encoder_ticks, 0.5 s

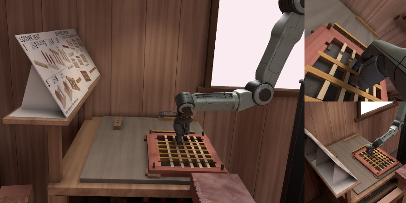R joints -9 12 78 -36 -103 102, 520 -54 48, -7 -1 -100, -14 -99 2, 6, tips 19 38 149, 21 74 150, 8 53 86, -13 49 77. Torso joints 772. Base. Camera 764 1267 592, -8 -96 -26, -100 7 5
1943,2181,2934,1635,871,3204,6,19,38,149,21,74,150,8,53,86,-13,49,77,772,0,0,2048

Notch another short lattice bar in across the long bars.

1970,2169,3008,1616,836,3142,9,20,36,148,21,75,150,8,53,88,-13,49,80,771,0,0,2048
